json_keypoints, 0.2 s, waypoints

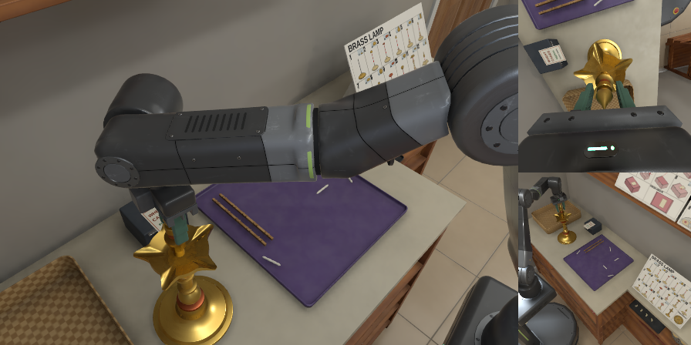R 607 272 312, 0 0 -100, -96 27 0, 41. Base. Camera 265 489 835, 43 -54 -72, -78 -63 1
{"arm": {"points": [607.4, 272.4, 432.2, 636.8, 263.8, 312.2, 577.8, 280.2, 312.2]}, "base": [0.0, 0.0, 0.000]}

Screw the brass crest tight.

{"arm": {"points": [607.7, 272.9, 432.2, 618.0, 270.1, 312.2, 597.2, 274.6, 312.2]}}
